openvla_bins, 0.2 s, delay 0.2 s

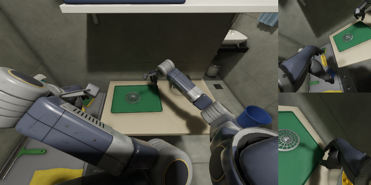R 102 -67 768, 11 62 77, -33 -71 62, 16, tips 15 25 125, 15 69 125, 6 44 74, -10 41 65, -21 40 59. L -197 61 390, 0 67 74, 22 73 -65, 96, tips 15 12 123, 21 -106 124, 4 -106 125, -13 -107 122, -28 -104 102. Base. Camera 659, 0 -67 -75

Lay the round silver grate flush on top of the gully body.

91 142 132 128 120 121 42 128 128 128 128 128 128 128 128 128 128 128 128 128 127 129 128 128 128 128 128 128 255 128 128 128 128 128 128 128 128 128 128 128 128 128 128 128 128 128 128
